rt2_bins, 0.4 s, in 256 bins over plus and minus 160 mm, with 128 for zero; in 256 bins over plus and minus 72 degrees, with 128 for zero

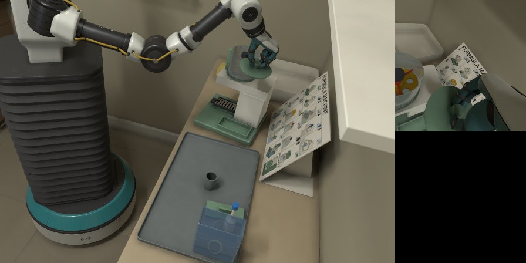R 664 -339 1106, -3 9 -100, 100 -3 -3, 18, tips 15 29 124, 23 62 125, 6 61 125, -10 43 56, -22 42 51. Base. Camera 158 -1181 1633, 27 69 -67, 96 -27 11

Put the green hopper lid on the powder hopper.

0 138 199 135 120 124 135 247 128 128 128 128 128 128 128 128 128 128 128 128 128 128 128 128 128 128
